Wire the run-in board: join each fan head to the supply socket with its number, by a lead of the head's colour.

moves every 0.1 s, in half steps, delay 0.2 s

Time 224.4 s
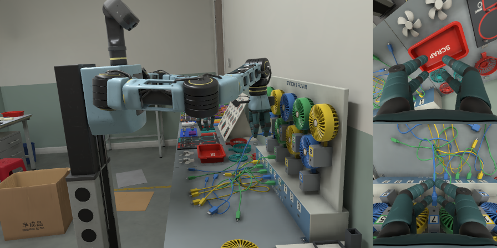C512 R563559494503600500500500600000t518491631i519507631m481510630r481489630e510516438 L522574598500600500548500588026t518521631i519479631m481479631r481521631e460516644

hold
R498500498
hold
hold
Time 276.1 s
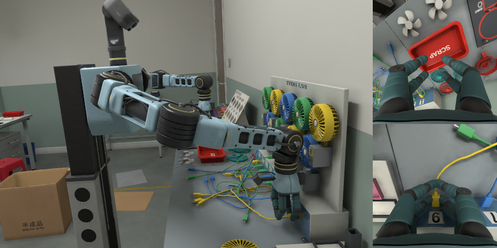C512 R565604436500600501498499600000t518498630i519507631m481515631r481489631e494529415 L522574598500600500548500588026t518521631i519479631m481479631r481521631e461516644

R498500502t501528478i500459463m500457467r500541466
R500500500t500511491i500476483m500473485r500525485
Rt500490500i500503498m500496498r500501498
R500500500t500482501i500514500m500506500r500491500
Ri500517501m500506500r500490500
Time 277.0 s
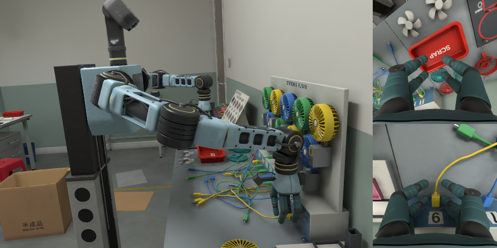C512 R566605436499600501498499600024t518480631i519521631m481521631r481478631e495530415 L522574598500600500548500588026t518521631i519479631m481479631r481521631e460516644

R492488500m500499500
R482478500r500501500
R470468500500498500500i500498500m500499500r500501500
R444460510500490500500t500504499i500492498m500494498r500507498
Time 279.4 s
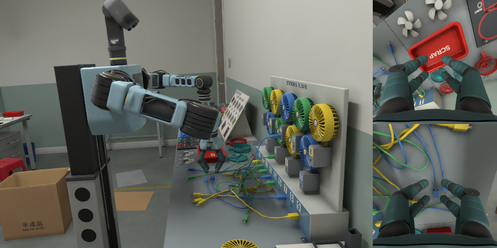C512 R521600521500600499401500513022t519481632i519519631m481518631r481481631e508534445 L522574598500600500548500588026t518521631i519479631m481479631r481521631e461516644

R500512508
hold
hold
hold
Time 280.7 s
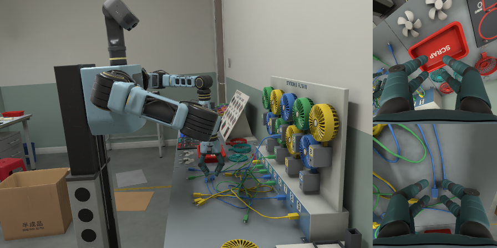C512 R521604524500600500401500512022t519481632i519519631m481518631r481481631e508536450 L522574598500600500548500588026t518521631i519479631m481479631r481521631e461516644

R500526492498510500500
R500534492498510500500
R500532494
R502524496
R506516498
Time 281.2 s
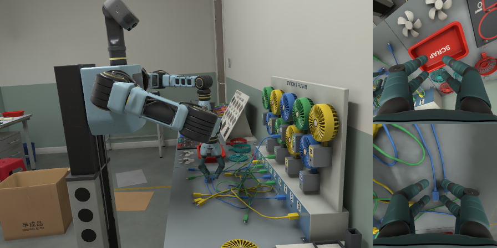C512 R521607524500600499401500516021t519482631i519519631m481518631r481482631e508538450 L522574598500600500548500588026t518521631i519479631m481479631r481521631e461516644

R506510498
R504508498t500506500i500494500r500505500
R502508498
R500508498t500506500i500494500r500505500
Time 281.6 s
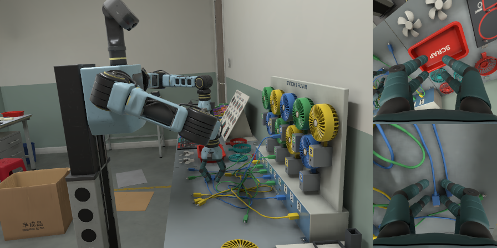C512 R522610524500600499401500517020t519482631i519518631m481518631r481482631e507539451 L522574598500600500548500588026t518521631i519479631m481479631r481521631e461516644

R498506498t500506500i500494500r500506500
Rt500506500i500494500r500501500
Rt500506500i500494500
R494504498t500505500i500494500
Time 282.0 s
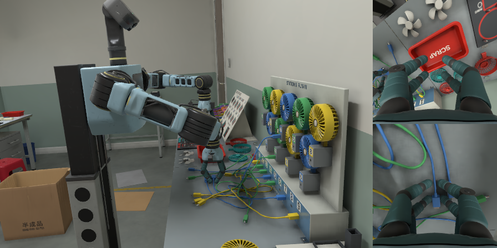C512 R523611524500600499401500517007t518489632i519512631m481518631r481487631e507539451 L522574598500600500548500588026t518521631i519479631m481479631r481521631e461516644

Rt500508496i500489495m500488496r500513495
Rt500521488i500470481m500468484r500532482
Rt500531477i500458462m500455467r500545464
Rt500533474i500456457m500453461r500546459
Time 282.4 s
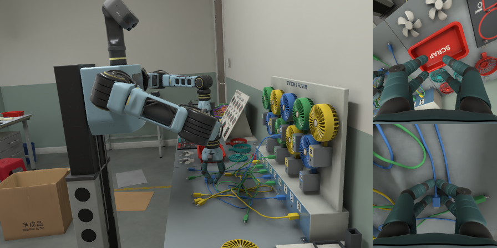C512 R522611524500600499401500517000t519493632i519508632m481517631r481487631e507539451 L522574598500600500548500588026t518521631i519479631m481479631r481521631e461516644

R498502498t500532475i500456458m500453462
Rr500545460
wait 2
R500500498
R502498498498498500500
R510498498498492500500
R518498498500484500500t499531477i500457460m500454463r500545461
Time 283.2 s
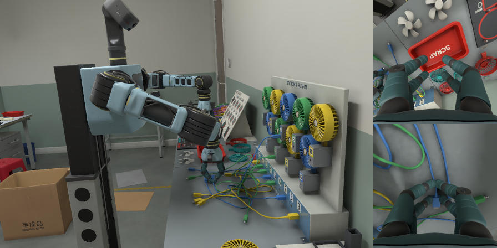C512 R522612524500600499401500517000t519495630i519506631m481516631r481490631e507540451 L522574598500600500548500588026t518521631i519479631m481479631r481521631e461516644

R518500498t499522485i500466473m500462475r500536474
R512500498500490500500t499503496i500490492m500483492r500513492
Rt500488501i500510500m500501500r500494500
Rt500486501i500514501m500503500r500491500
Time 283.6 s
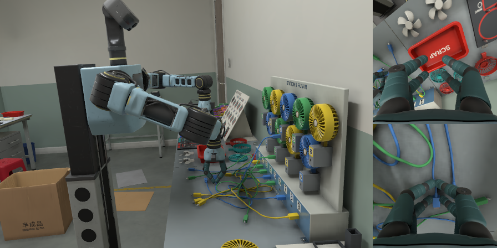C512 R525611524500600499401500511000t519494630i519506631m481516631r481490631e507539452 L522574598500600500548500588026t518521631i519479631m481479631r481521631e461516644

R498500498502500498500t500486502i500516502m500504501r500492501
Rt500493500i500509501m500504500r500493500
R498502498504500500500t500499500i500503500
R498502498504500500500i500499500m500503500r500496500
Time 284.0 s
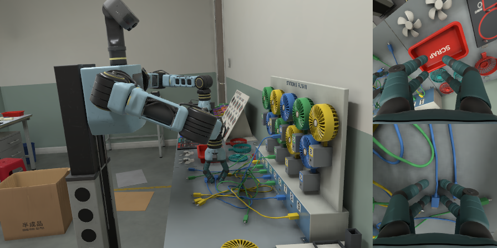C512 R525611524500600499400500510022t519480631i519519631m481518631r481482631e507539452 L522574598500600500548500588026t518521631i519479631m481479631r481521631e461516644

R498502498r500501500
R498504498t500505500i500495500m500497500r500504500
Rm500496500
R498506498t500505500i500495500m500496500r500504500
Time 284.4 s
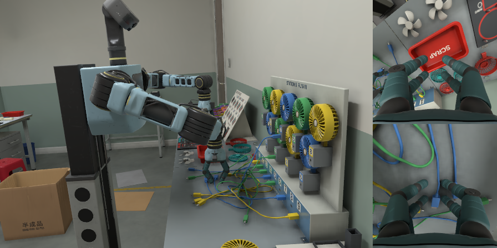C512 R525611524500600501400500510023t519480631i519520631m481521631r481479631e507539451 L522574598500600500548500588026t518521631i519479631m481479631r481521631e461516644

Rt500505500i500495500m500496500r500504500
Rt500505500i500495500m500496500r500504500
Rt500505500m500496500r500504500
Rt500505500i500495500m500501500r500499500
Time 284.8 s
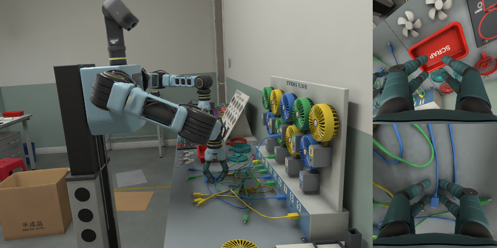C512 R525612524500600500400500510013t519486631i519515631m481516631r481483631e507539451 L522574598500600500548500588026t518521631i519479631m481479631r481521631e461516644

Rt500505500m500501500r500499500
Rt500505500i500495500
Rt500505500i500495500
Rt500505500
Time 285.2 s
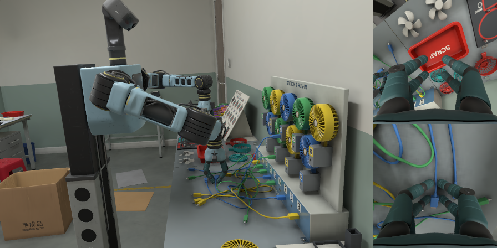C512 R525611524500600501400500510004t519492631i519512631m481516631r481483631e507539451 L522574598500600500548500588026t518521631i519479631m481479631r481521631e461516644

Rt500505500i500495500
Rt500506500i500499500
Rt500507496i500488495m500489496r500511496
Rt500520487i500469481m500469484r500531484
Rt500530477i500455463m500456468r500544468
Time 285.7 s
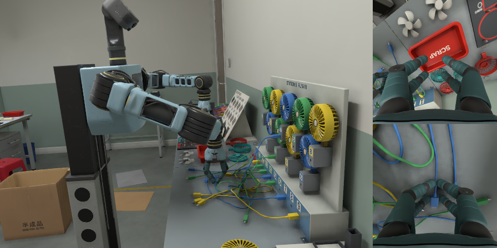C512 R525611524500600500400500510000t519495632i519511632m481516631r481483631e507539451 L522574598500600500548500588026t518521631i519479631m481479631r481521631e461516644

Rt500533474i500453458m500455463r500545463
hold
Rt500530476i500456460
R500502498
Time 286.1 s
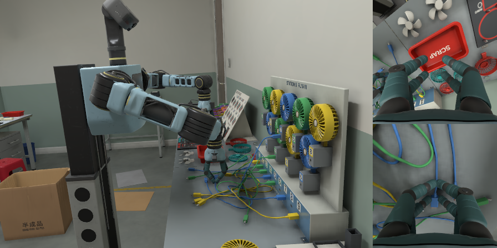C512 R525612524500600500400500510000t519498630i519508630m481513630r481487630e507539451 L522574598500600500548500588026t518521631i519479631m481479631r481521631e461516644

R500498498e504492500
R500484498
R498464496
R496442490500506500500
R490424474500522500500
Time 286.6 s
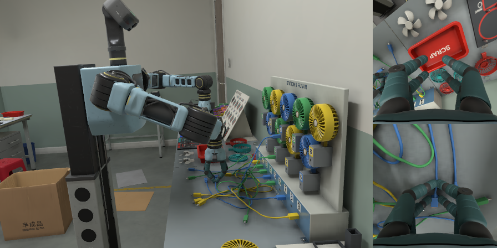C512 R525611524500600501400500510000t519498630i519508630m481513630r481487630e507538451 L522574598500600500548500588026t518521631i519479631m481479631r481521631e461516644

R482418450500544500500
R471424418500574500500
R465434390498600500500
R469444366498618502500
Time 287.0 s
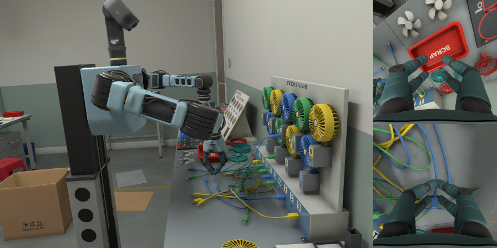C512 R524600519501600501403500523000t519498630i519508630m481513630r481487630e508534446 L522574598500600500548500588026t518521631i519479631m481479631r481521631e461516644

R481452354498626502500
R503456348498626502500
R529460352498620502500e433468393
R559464365498604502500
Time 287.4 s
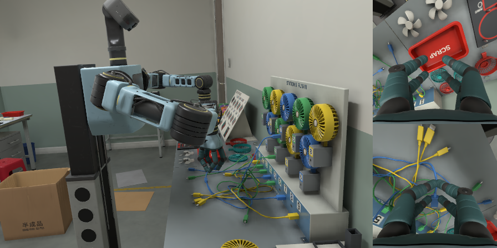C512 R520591500501600501433500574000t519498630i519508630m481513630r481487630e502532428 L522574598500600500548500588026t518521631i519479631m481479631r481521631e460516644

R587470387500584500500
R611480419500560500500
R624488449500538498500
R624496477502522494500
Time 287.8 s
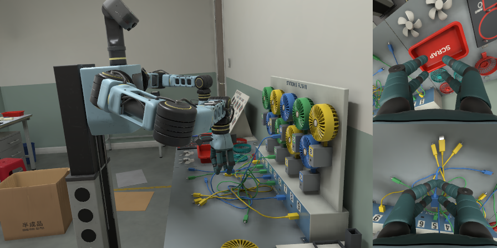C512 R529586480500600500481500598000t519498629i519508630m481513630r481487630e493527413 L522574598500600500548500588026t518521631i519479631m481479631r481521631e460516644

R610500493502510492500
R584502503502504492500
R556502506
R530502504500500494500
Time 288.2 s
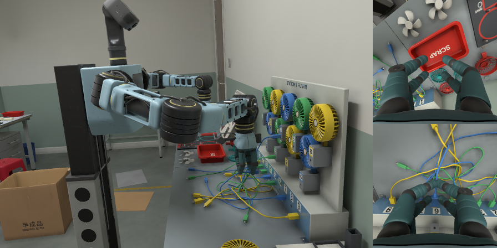C512 R548585476502600501494499600000t519498629i519508630m481513630r481487630e496527416 L522574598500600500548500588026t518521631i519479631m481479631r481521631e461516644

R514500502
R504500500
hold
hold
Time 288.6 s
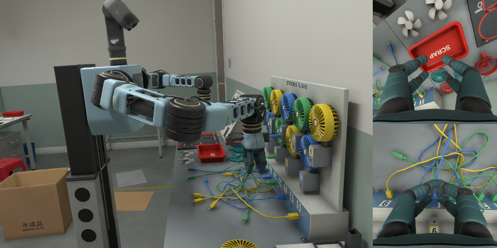C512 R554585477504600501494499600000t519498629i519508630m481513630r481487630e499527420 L522574598500600500548500588026t518521631i519479631m481479631r481521631e460516644

hold
hold
hold
hold
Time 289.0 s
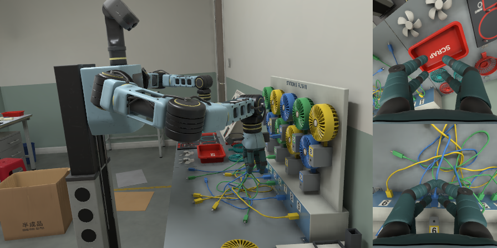C512 R554585477504600501494499600000t519498629i519508630m481513630r481487630e499527420 L522574598500600500548500588026t518521631i519479631m481479631r481521631e460516644

hold
hold
hold
R498514500
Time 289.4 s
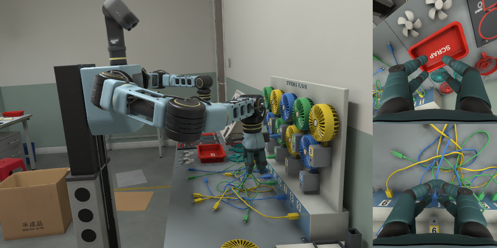C512 R554585477504600501494499600000t519498629i519508630m481513630r481487630e499527420 L522574598500600500548500588026t518521631i519479631m481479631r481521631e460516644

R500530502
R500556506500502500500
R502574508
R508578510e508526524
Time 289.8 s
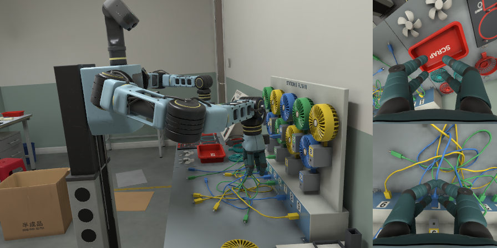C512 R554588477504600501494499600000t519498629i519508630m481513630r481487630e499528420 L522574598500600500548500588026t518521631i519479631m481479631r481521631e460516644

R512572508500502500500
R516552506
R516536504
R514520500
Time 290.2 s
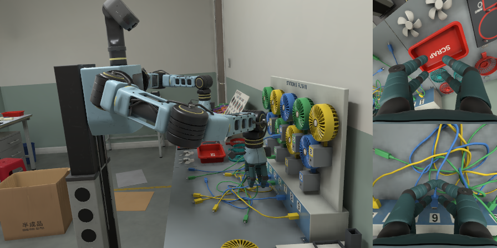C512 R556600478504600501495499600000t519498629i519508630m481513630r481487630e500532423 L522574598500600500548500588026t518521631i519479631m481479631r481521631e460516644

R510510500
hold
hold
hold
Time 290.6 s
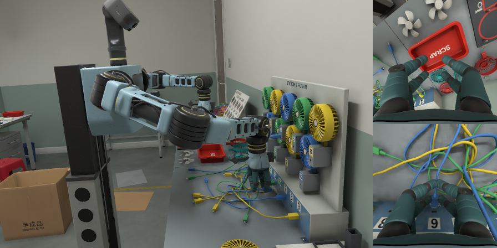C512 R558603479504600501496499600000t519498629i519508630m481513630r481487630e501534426 L522574598500600500548500588026t518521631i519479631m481479631r481521631e460516644

hold
R502500496504494498500
R508500494506490498500
R512500494506490498500
R512500496
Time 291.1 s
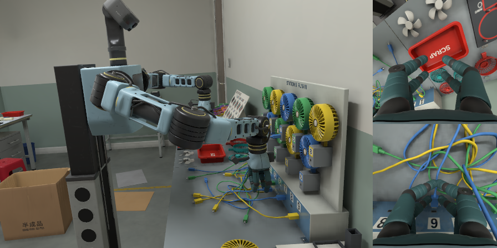C512 R558603479504600502495498600000t519498629i519508630m481513630r481487630e501534426 L522574598500600500548500588026t518521631i519479631m481479631r481521631e460516644

R514502498
R516504498
R518506498
R518506498
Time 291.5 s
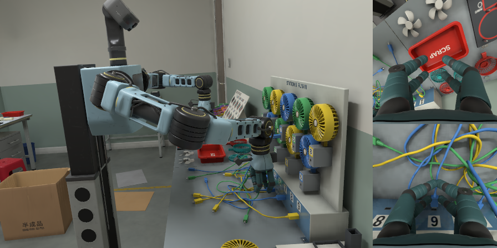C512 R561604478505600504491496600000t519498629i519508630m481513630r481487630e501534426 L522574598500600500548500588026t518521631i519479631m481479631r481521631e460516644

R518504498
R518502500
R520500500
R522502498
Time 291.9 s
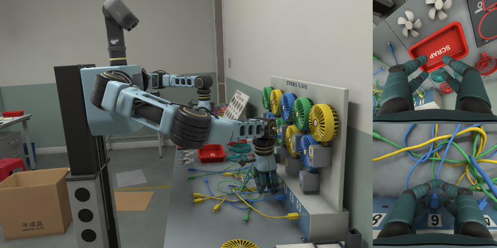C512 R563605478504600504491496600000t519498629i519508630m481513630r481487630e502534429 L522574598500600500548500588026t518521631i519479631m481479631r481521631e460516644

R520502498
hold
hold
hold
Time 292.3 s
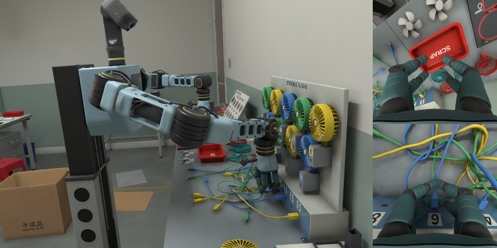C512 R564605478504600504491496600000t519498629i519508630m481513630r481487630e503534431 L521574598500600500548500588026t518521631i519479631m481479631r481521631e461516644

hold
hold
hold
R508500498
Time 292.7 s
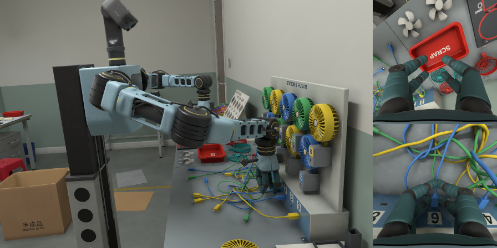C512 R565605478504600504491496600000t519498629i519508630m481513630r481487630e503534431 L521574598500600500548500588026t518521631i519479631m481479631r481521631e461516644

R508498498
R510498498
R512498498
R512500498
R512504498
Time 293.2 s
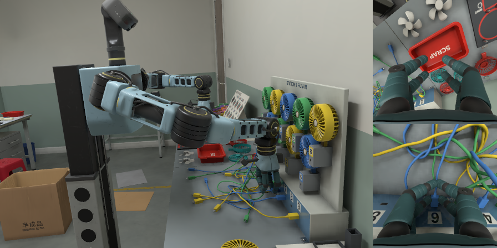C512 R565604478504600504491496600000t519498629i519508630m481513630r481487630e503534431 L521574598500600500548500588026t518521631i519479631m481479631r481521631e461516644

R512506498
R512508498
hold
R512504496
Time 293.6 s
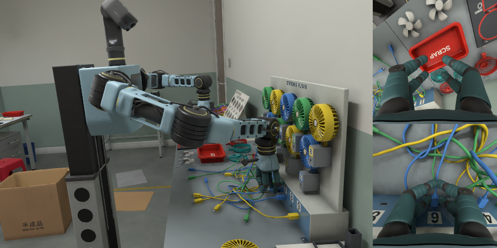C512 R565605478504600504491496600000t519498629i519508630m481513630r481487630e503534431 L521574598500600500548500588026t518521631i519479631m481479631r481521631e461516644

hold
R512502496
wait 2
R502500498
R494500498
R492500498
hold
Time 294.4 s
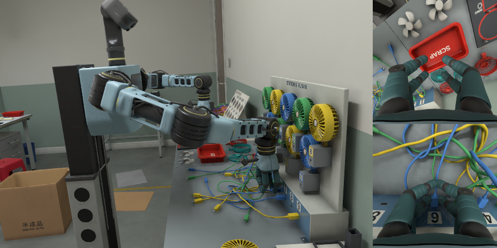C512 R565604478505600504491496600000t519498629i519508630m481513630r481487630e503534431 L521574598500600500548500588026t518521631i519479631m481479631r481521631e461516644

hold
R494500498
hold
hold
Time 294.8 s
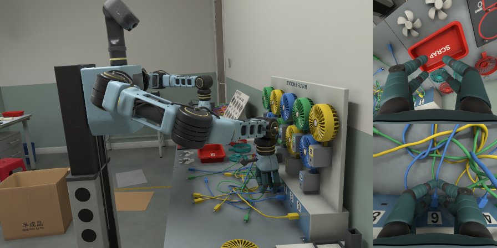C512 R565604478505600504491496600000t519498629i519508630m481513630r481487630e503534430 L522574598500600500548500588026t518521631i519479631m481479631r481521631e461516644

R498500498t500526480i500459465m500459468r500541468
R500500498t500510492i500476484m500474485r500526485
Rt500489500i500502498m500498498r500502498
Rt500482502i500513501m500507501r500493501
Rt500481502i500516501m500508501r500492501
R500500498t500488502i500516502m500508501r500492501
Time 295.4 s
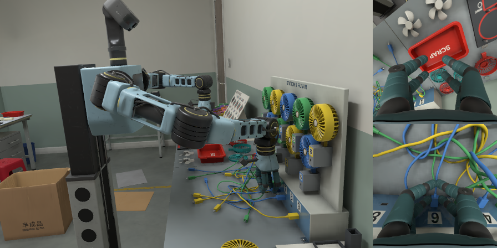C512 R565604478505600504491496600000t519495629i519507630m481514630r481486630e503534430 L522574598500600500548500588026t518521631i519479631m481479631r481521631e460516644

Rt500496501i500512501m500505501r500496501
Rt500501500i500510501m500501500r500499500
R496494500i500500501m500499500r500501500
R492488498i500496500
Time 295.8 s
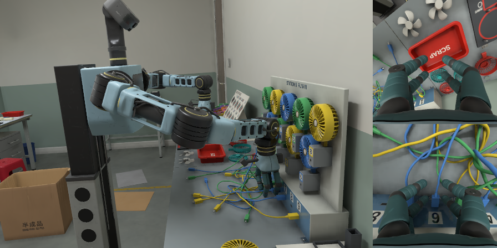C512 R565605478505600504491496600028t519478631i519522631m481522631r481479631e503534430 L522574598500600500548500588026t518521631i519479631m481479631r481521631e460516644

R480476498
R466464498500506500500t500502500i500495500m500498500r500502500
R442452499500522502500t500504499i500494498m500493498r500506498
R420444501498546504500t500501500i500499500m500499500r500501500e478478452
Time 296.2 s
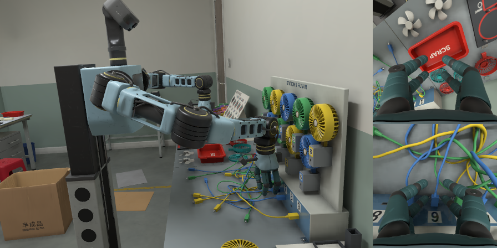C512 R564603478505600504491496600027t519479631i519522631m481521631r481479631e502534429 L522574598500600500548500588026t518521631i519479631m481479631r481521631e460516644

R400440503496580506500i500499500
R390442505496608510500i500501501m500502501
R392450509498630510500
R400462509500642510500
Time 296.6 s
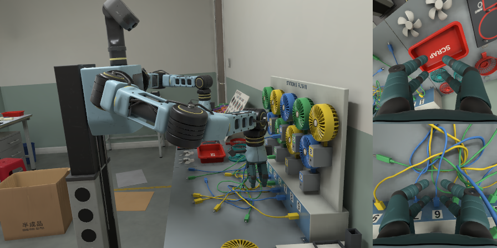C512 R554595478505600503510497599021t519481631i519519631m481518631r481482630e499531422 L522574598500600500548500588026t518521631i519479631m481479631r481521631e460516644

R416476511500648506500
R428488513500650504500e484512486
R436496515500650502500e486516492
R442500514502650502500e486516494
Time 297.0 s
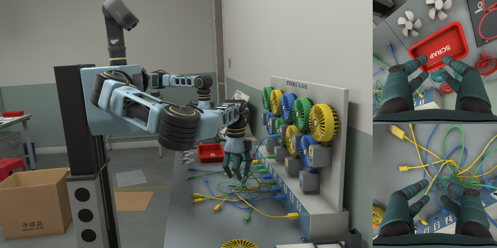C512 R539589480502600500573499569022t519481631i519519631m481520631r481481631e495531416 L522574598500600500548500588026t518521631i519479631m481479631r481521631e460516644

R442504515502650502500e486520496
R444510514502650500500
R444520514500650500500
R444528514500648500500
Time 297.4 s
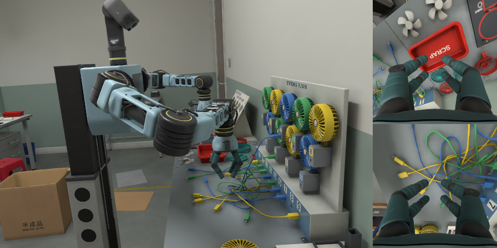C512 R529588482501600500600499495022t519481631i519519631m481520631r481481631e492534415 L522574598500600500548500588026t518521631i519479631m481479631r481521631e461516644

R444536512500638500500
R444544510502622500500
R446550502502592500500
R450554496500562500500e472522490
